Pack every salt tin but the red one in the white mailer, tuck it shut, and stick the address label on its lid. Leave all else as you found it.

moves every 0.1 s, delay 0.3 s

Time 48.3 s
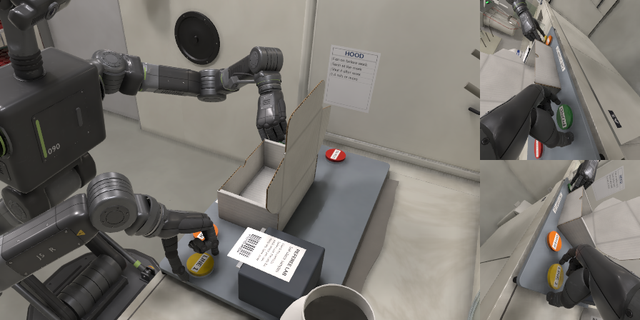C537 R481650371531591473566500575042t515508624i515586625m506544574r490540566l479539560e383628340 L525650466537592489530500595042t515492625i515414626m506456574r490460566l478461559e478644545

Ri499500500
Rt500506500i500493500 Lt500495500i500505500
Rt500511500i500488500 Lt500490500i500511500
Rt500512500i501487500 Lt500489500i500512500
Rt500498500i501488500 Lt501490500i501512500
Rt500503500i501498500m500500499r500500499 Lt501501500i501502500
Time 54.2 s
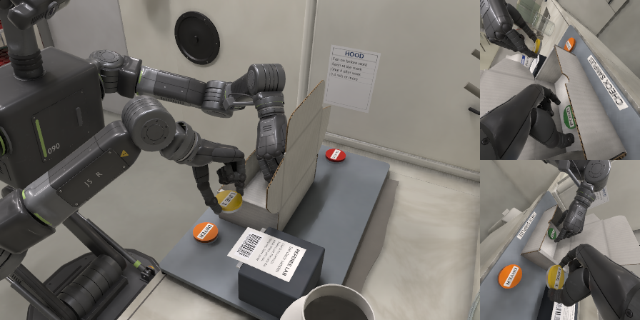C537 R497625390530591473566500575030t515515625i515575625m506545563r490543556l478541551e405613353 L523641426538591488530500595043t515494624i515414625m506457574r490460565l479462559e486637511

R523524528 L520490544500488499500
R514538516 L522498547500486498500
R506542505 L521500545500486498500
R501538499 L519507541500486498500
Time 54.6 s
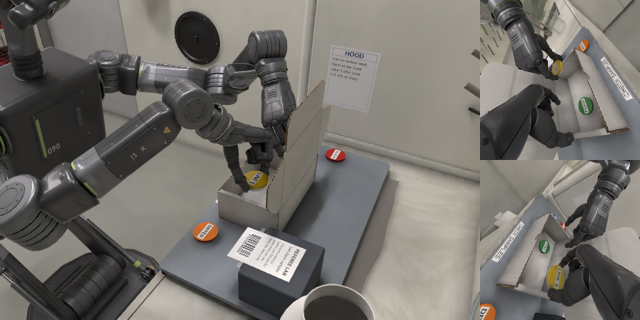C537 R510627406530591473566500575030t515515625i515575625m506545563r490543556l478541551e417610365 L527626435540591491521500598042t515493624i515414625m506457574r490460566l479461559e488628515

R499528499 L515514536500486499500
R498519499 L509520525500488499500
R498512500 L504519512500492499500
R498506499 L501513503501496499500
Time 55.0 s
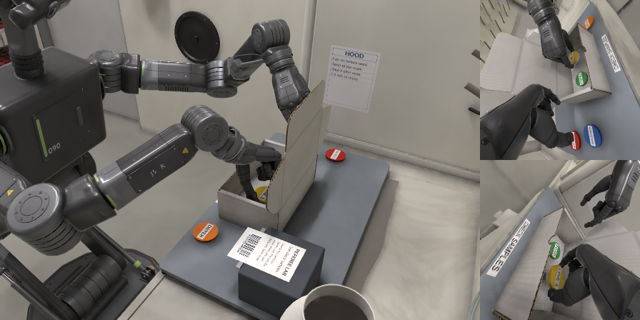C537 R514643410530591473566500575030t515515625i515575625m506545563r490543556l478541551e420619368 L537627454543590499501500600042t515493624i515414625m506457574r490460566l479461559e486630528

R499501499
hold
hold
Rt501508499i501493499 L502510499
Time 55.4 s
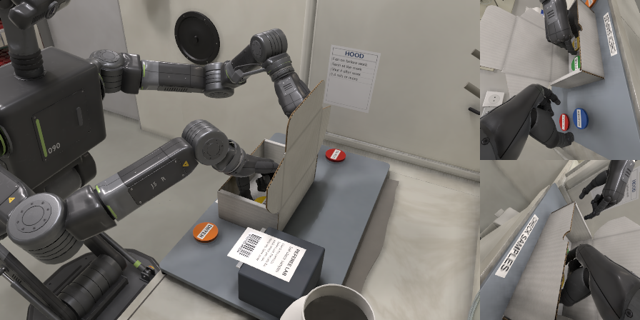C537 R514649410531591473566500575030t515515625i515575625m506545563r490543556l478541551e419623367 L540634461544590505489500599042t515493624i515414625m506457574r490460566l479461559e484635535

Rt501500500i500500501 L505521500
Rt500499500i500501500 L507529500
Rt500498500i500501500 L506529500
Rt500498500i500502499 L503524499
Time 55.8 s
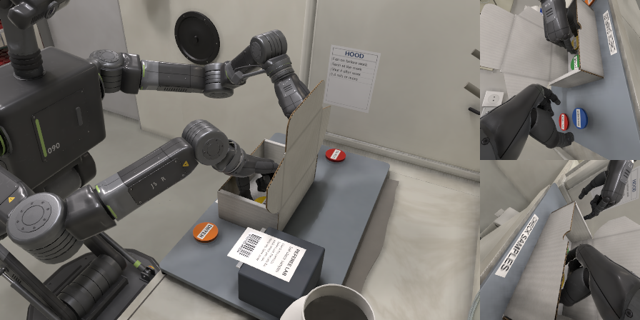C537 R514649410531591473566500575030t515515625i515576625m506545563r490543556l478541551e419623367 L540636461544589505489500599042t515493624i515414625m506457574r490460566l479461559e484635535

Rt500497500i500502500 L500516500500500500500
Rt500492500i500509500m500499504r500500503l500499503 L499507500
Rt500491500i500507500m500498507r500499504
Rt501491500i501506500m500498507r500497505l501498506
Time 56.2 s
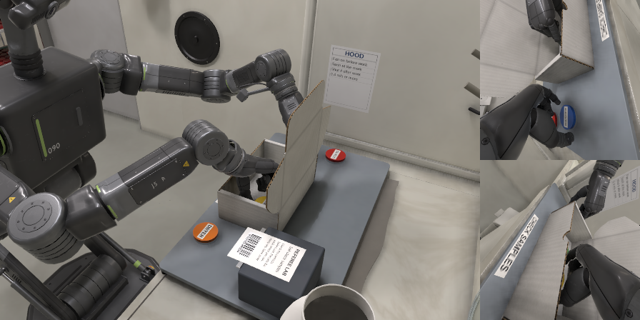C537 R514649410531591473566500575033t515514624i514578625m506545563r490543556l478541551e419623367 L543647461544590505489500599042t515493624i515414625m506457574r490460566l479461559e482641537

Ri501503500m500500506r500498505
Ri501503500m500501504r500500504l500500503 Lt500499500
R498494500m500501503r500501503l500500502 Lt500495500i500505500
R498484500t501500500i501501500m500500502r500500503l500500503 Lt500490500i500511500
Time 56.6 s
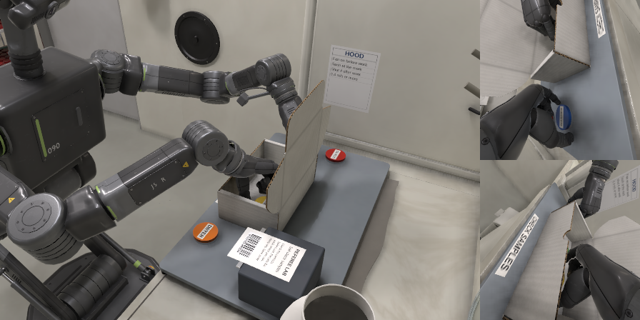C537 R514649410531591473566500575043t514506624i514585625m506543569r490541560l478540554e419623367 L543650461544590505489500599042t515493624i515414625m506457574r490460566l479461559e481642537

R499468500t500507500i500493500r500499502l501500501e503480503 Lt500489500i500512500
R498455500t500513500i500487500m500500497r500500498l501500498e504472505 Lt501489500i501512500
R491452495500499500500t500503500i500501500m500500501r500500501l501500500 Lt501502500i501501500
R478457489500496501500t500499500m500500501r500500501 L498500499t501497500i501506499m500500499r500500499l500499500
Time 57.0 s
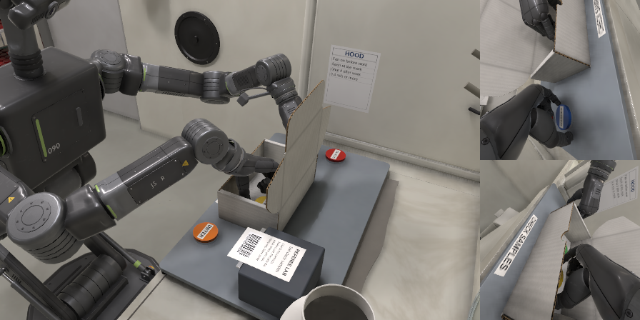C537 R514647410531591473566500575047t515503624i515587625m506543574r490541565l478539558e419622367 L543650461544590505489500599037t514489624i515419626m506457574r490460566l479461559e481642537

R466470481500493501500l500500502 L498500499t501491499i501512498m500500497r500500497l501499498
R457484477501491500500i500502500 Lt502486498i502515497
R453495474501490500500 L498493498i501513498m500500497r500500497l501500497
R451499474500490501500 L496482496t502483497i501515497m500500497r500500497
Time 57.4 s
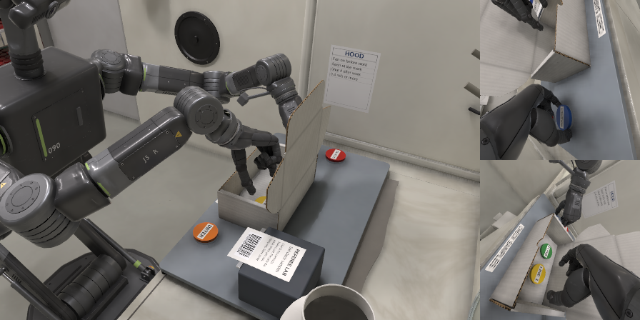C537 R510630408531591474564500577039t515510625i515584625m506543574r490540566l479539559e418612366 L543650461544590505489500599032t514487625i515423626m506457574r490460566l479461559e481642537

R453504476500490501500e463511470 L494466494t501484498m500500497r500500497l500500498
R456511478500489501500 L492453492m500500497r500500497l500500498
R466518483501490502500 L488449484500502500500
R482522491501492501500 L482455473500505501500m500500497r500499497l500499498
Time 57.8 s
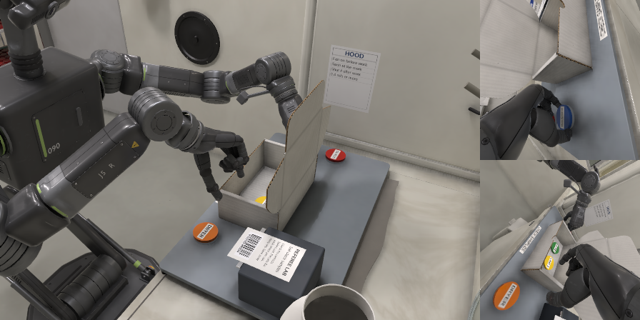C537 R493626398534591478553500585042t515508625i515586625m506543574r490540566l479539560e406615353 L542647460544590505489500599029t515485624i515425625m506457570r490460562l479461556e482641536

R494519498501495501500 L477470462500508501500
R499510500500498501500 L474484456500511502500t500484498i503515498m500500497l500499498
L472494453500512502500
L471499452500513502500m500499498r499499499l500499498e501496469
